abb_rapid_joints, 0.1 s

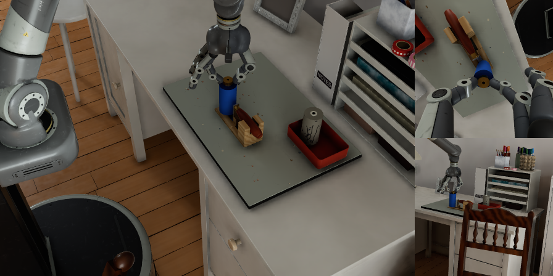R joints -31 28 -40 100 1 70 170, 600 -1 150, 0 0 -100, -90 43 0, 24, tips 0 -25 175, 30 95 176, 0 22 177, -30 100 175. Torso joints 623. Base. Camera 179 -978 1051, 23 64 -73, 93 -36 -2
MoveAbsJ [-30.6,28.2,-39.5,100.0,1.5,69.6,170.0], vmax, fine, tool0;
g_MoveTo 24.0;
Set_thumb [0.0,-25.3,174.8];
Set_index [30.3,95.0,176.0];
Set_middle [0.0,22.0,177.3];
Set_ring [-30.3,99.6,174.8];
Set_torso [623.2];
Set_base [0.0,0.0,0.0];

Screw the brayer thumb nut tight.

MoveAbsJ [-34.7,28.0,-45.0,98.8,1.6,73.5,167.9], vmax, fine, tool0;
g_MoveTo 30.0;
Set_thumb [0.0,-29.3,174.8];
Set_index [30.3,97.0,175.0];
Set_middle [0.0,26.0,177.3];
Set_ring [-30.3,101.6,173.8];
